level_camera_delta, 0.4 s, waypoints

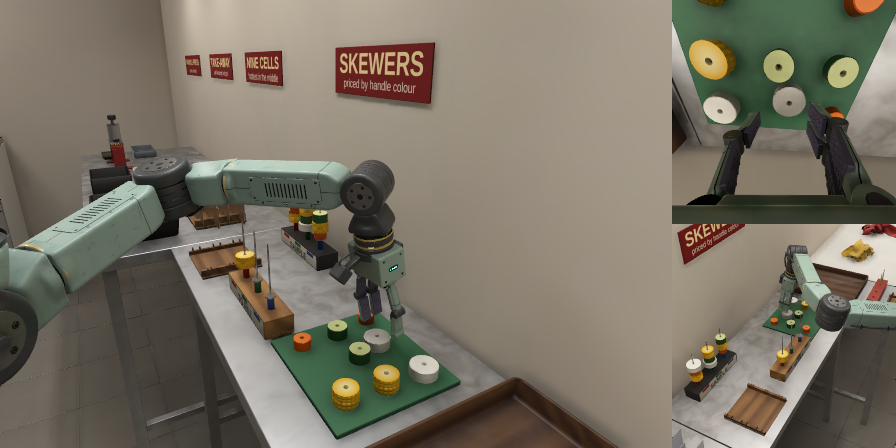R 83 419 659, 14 98 10, -56 0 83, 60. Camera 489, 0 35 94, 100 0 0

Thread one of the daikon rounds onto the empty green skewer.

R489501502500500500500
